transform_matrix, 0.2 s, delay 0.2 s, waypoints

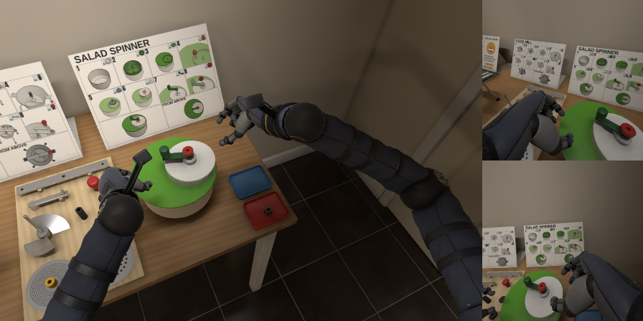R 689 -16 288, 24 61 -75, 96 -29 7, 30, tips 15 16 124, 15 78 126, 6 43 74, -10 40 66, -22 39 59. L 694 195 203, 38 -48 -79, -79 -61 -1, 22, tips 15 -21 124, 15 -73 125, 6 -43 74, -10 -40 66, -22 -39 60. Base. Camera 226 172 856, 52 -27 -81, -42 -91 3
right matrix: 0.177 0.955 0.238 0.689 0.734 -0.289 0.614 -0.016 0.655 0.066 -0.752 0.288; gripper: 0.030; thumb: 0.015 0.016 0.124; index: 0.015 0.078 0.126; middle: 0.006 0.043 0.074; ring: -0.010 0.040 0.066; little: -0.022 0.039 0.059
left matrix: 0.477 -0.794 0.377 0.694 -0.632 -0.608 -0.481 0.195 0.611 -0.009 -0.792 0.203; gripper: 0.022; thumb: 0.015 -0.021 0.124; index: 0.015 -0.073 0.125; middle: 0.006 -0.043 0.074; ring: -0.010 -0.040 0.066; little: -0.022 -0.039 0.060
base: 0.000 0.000 0.000

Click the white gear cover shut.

right matrix: 0.176 0.956 0.236 0.689 0.734 -0.287 0.615 -0.015 0.656 0.065 -0.752 0.287; thumb: 0.015 0.015 0.124; index: 0.015 0.078 0.125; ring: -0.010 0.040 0.065; little: -0.021 0.039 0.059
left matrix: 0.478 -0.794 0.377 0.693 -0.631 -0.608 -0.481 0.197 0.611 -0.008 -0.791 0.202; middle: 0.006 -0.044 0.074; ring: -0.010 -0.041 0.064; little: -0.021 -0.039 0.060
base: -0.001 0.000 0.000
